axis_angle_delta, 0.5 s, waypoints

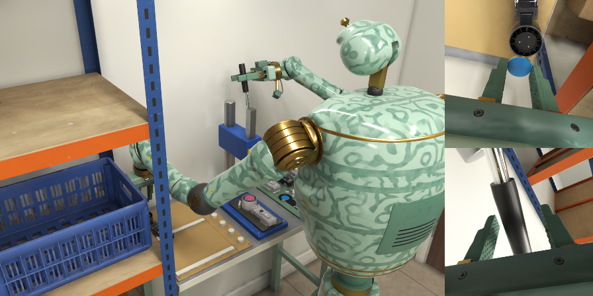R 544 142 480, 5 100 -6, -96 7 27, 55. L 507 517 103, 18 3 -98, -19 98 -1, 30. Base. Camera -699 732 930, 81 -35 -47, -39 -92 0

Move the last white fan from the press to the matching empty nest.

right position: -1.9 -6.1 -1.9; rotation: -0.66 0.50 -0.57 5.3
left position: -0.1 0.3 -0.1; rotation: 0.82 0.32 0.48 0.2; gripper: 2.5
